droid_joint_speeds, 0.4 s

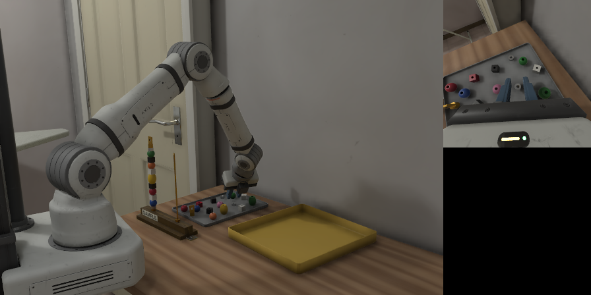R joints -16 53 97 78 37 49, 621 301 45, 11 65 -76, 99 -17 0, 25. Torso joints 511. Base. Camera -159 -1109 614, 45 86 -24, 88 -47 -3

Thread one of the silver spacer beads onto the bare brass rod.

[0.00, 0.05, -0.01, 0.05, -0.01, -0.06, 0.77, 0.000, 0.000, 0.000, 0.000]
